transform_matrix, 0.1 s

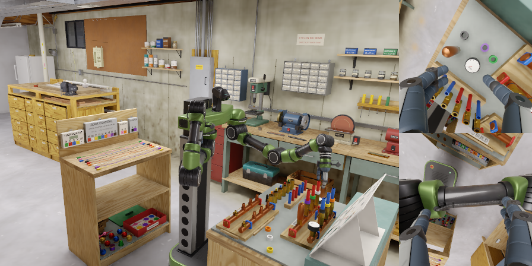R 144 -381 1222, 0 0 -100, 39 -92 0, 126, tips 0 -75 146, 12 74 147, -12 74 147. L 734 1 1025, -5 19 -98, 40 -90 -19, 63, tips 0 41 145, 12 -39 147, -12 -39 147. Base. Camera 992 -1723 1733, -51 81 -27, 84 54 3
right matrix: 0.922 0.386 0.001 0.144 0.386 -0.922 0.005 -0.381 0.003 -0.004 -1.000 1.222; gripper: 0.126; thumb: 0.000 -0.075 0.146; index: 0.012 0.074 0.147; middle: -0.012 0.074 0.147
left matrix: 0.915 0.401 -0.051 0.734 0.403 -0.895 0.190 0.001 0.031 -0.194 -0.980 1.025; gripper: 0.063; thumb: 0.000 0.041 0.145; index: 0.012 -0.039 0.147; middle: -0.012 -0.039 0.147
base: 0.000 0.000 0.000

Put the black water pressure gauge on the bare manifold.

right matrix: 0.922 0.387 0.002 0.144 0.386 -0.922 0.005 -0.381 0.003 -0.004 -1.000 1.222
left matrix: 0.900 0.428 -0.079 0.727 0.435 -0.886 0.157 -0.013 -0.003 -0.175 -0.984 0.994; index: 0.012 -0.040 0.147; middle: -0.012 -0.040 0.147
